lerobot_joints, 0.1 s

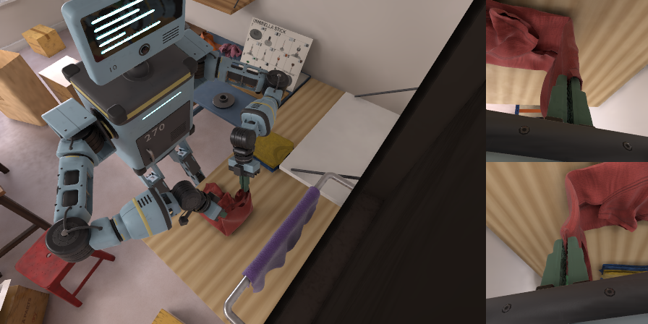R joints 102 42 -98 116 -108 57 -10, 459 -92 957, 25 36 -90, -97 7 -24, 5. L joints 90 33 -85 115 -117 70 -2, 454 41 957, 27 -34 -90, 96 14 24, 3. Torso joints 478. Base. Camera 809 -341 1854, -40 43 -81, 77 64 -4
{"right_j1.pos": 101.9, "right_j2.pos": 42.2, "right_j3.pos": -98.1, "right_j4.pos": 116.4, "right_j5.pos": -108.1, "right_j6.pos": 57.0, "right_j7.pos": -10.2, "right_grip.pos": 4, "left_j1.pos": 90.3, "left_j2.pos": 33.4, "left_j3.pos": -84.8, "left_j4.pos": 114.9, "left_j5.pos": -117.1, "left_j6.pos": 69.7, "left_j7.pos": -1.8, "left_grip.pos": 3, "t1.pos": 478.3, "forward.pos": 0.0, "left.pos": 0.0, "turn_left.pos": 0.0}

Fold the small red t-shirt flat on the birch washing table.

{"right_j1.pos": 102.4, "right_j2.pos": 41.9, "right_j3.pos": -98.0, "right_j4.pos": 116.4, "right_j5.pos": -107.9, "right_j6.pos": 57.8, "right_j7.pos": -10.0, "right_grip.pos": 0, "left_j1.pos": 90.4, "left_j2.pos": 33.5, "left_j3.pos": -84.7, "left_j4.pos": 115.0, "left_j5.pos": -117.1, "left_j6.pos": 69.9, "left_j7.pos": -1.7, "left_grip.pos": 0, "t1.pos": 477.5, "forward.pos": 0.0, "left.pos": 0.0, "turn_left.pos": 0.0}
